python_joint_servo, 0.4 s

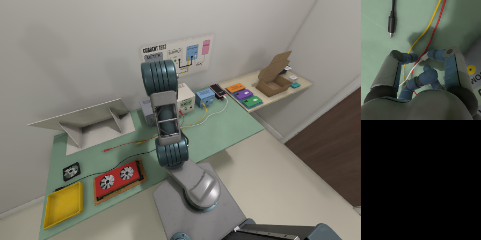R joints -20 34 18 133 6 30 9, 479 -42 27, -4 -9 -100, 90 -44 0, 26, tips 0 -22 158, 35 0 157, 0 23 157, 23 0 98. Torso joints 590. Base. Head -28 51. Camera 7 128 736, 55 -29 -78, -46 -89 0
arm.servo_j([-0.348, 0.587, 0.313, 2.327, 0.110, 0.519, 0.161])
arm.gripper.move(0.026)
arm.move_thumb(0.000, -0.022, 0.158)
arm.move_index(0.035, 0.000, 0.157)
arm.move_middle(0.000, 0.023, 0.157)
arm.move_ring(0.023, 0.000, 0.098)
torso.move(0.590)
base.move(0.000, 0.000, 0.000)
head.move(-0.482, 0.897)

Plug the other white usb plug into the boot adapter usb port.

arm.servo_j([-0.353, 0.584, 0.326, 2.322, 0.108, 0.510, 0.172])
arm.gripper.move(0.025)
arm.move_thumb(0.000, -0.023, 0.158)
arm.move_index(0.036, 0.000, 0.157)
arm.move_middle(0.000, 0.022, 0.158)
head.move(-0.480, 0.897)
